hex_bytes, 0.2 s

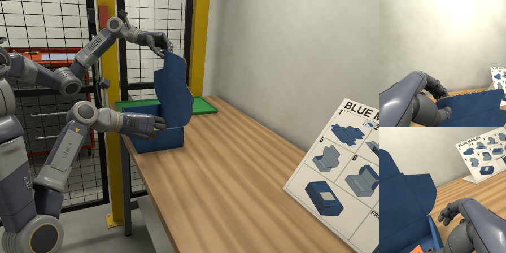R -97 362 815, 30 51 81, 95 -12 -28, 56, tips 15 2 125, 24 73 126, 6 73 125, -10 40 67, -21 39 59. L -83 178 1077, 51 61 -61, -86 34 -38, 10, tips 15 -34 124, 24 -59 125, 6 -58 125, -10 -40 66, -21 -39 60. Base. Camera 1321, 2 40 91, 100 -6 0

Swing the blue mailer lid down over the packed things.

7307E388A7F58078148497FA86B8068008008008008008008008008008008008008048037FF82280A824F928017E28008018258018008237FF800800800800800800800800800
